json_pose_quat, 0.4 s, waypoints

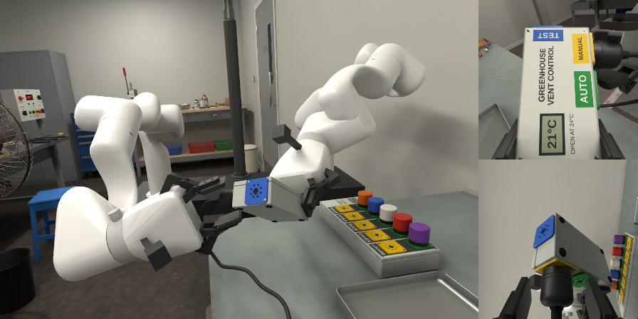R 739 -62 164, 6 95 31, -1 31 -95, 55. L 714 50 141, 81 -48 -35, -57 -78 -25, 64. Camera 1152 -41 337, -97 3 -25, 5 100 -7
{"right": {"position": [0.739, -0.062, 0.164], "rotation": [0.810, -0.586, 0.027, -0.013], "gripper": 0.055}, "left": {"position": [0.714, 0.050, 0.141], "rotation": [0.075, 0.757, -0.322, 0.563], "gripper": 0.064}}

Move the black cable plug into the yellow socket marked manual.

{"right": {"position": [0.741, -0.068, 0.163], "rotation": [0.809, -0.586, 0.026, -0.013], "gripper": 0.056}, "left": {"position": [0.712, 0.050, 0.141], "rotation": [0.076, 0.757, -0.322, 0.564], "gripper": 0.055}}
